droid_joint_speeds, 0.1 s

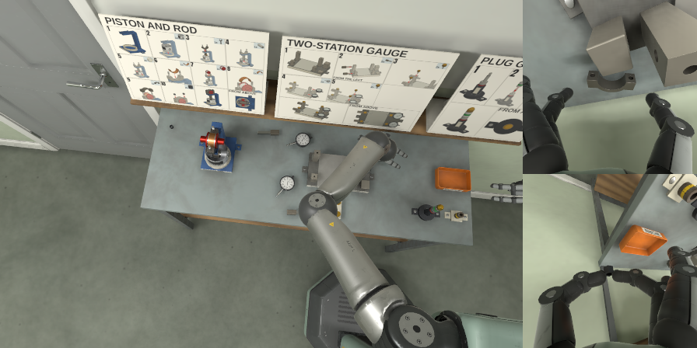R joints 50 67 -67 106 -47 -11 -1, 562 -282 134, 41 35 -84, -47 87 13, 7, tips 0 -14 129, 23 84 142, 0 11 131, -23 84 142. L joints 59 35 -76 77 -53 -27 0, 666 168 63, 39 -17 -91, 42 91 1, 106, tips 0 63 145, 23 -103 129, 0 -61 147, -23 -102 129. Torso joints 849. Base. Camera 165 534 1307, 27 3 -96, 12 -99 0

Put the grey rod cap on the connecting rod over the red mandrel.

[0.00, 0.00, 0.00, 0.00, 0.00, 0.00, 0.00, 1.00, 0.000, 0.000, 0.000, 0.000, 0.000, 0.000, 0.000, 0.000, 0.000, 0.000, 0.000, 0.000, -0.02, -0.06, -0.03, -0.14, 0.09, 0.03, -0.09, 0.15, 0.000, 0.000, 0.000, 0.000, 0.000, 0.000, 0.000, 0.000, 0.000, 0.000, 0.000, 0.000, -0.001, 0.000, 0.000, 0.00]
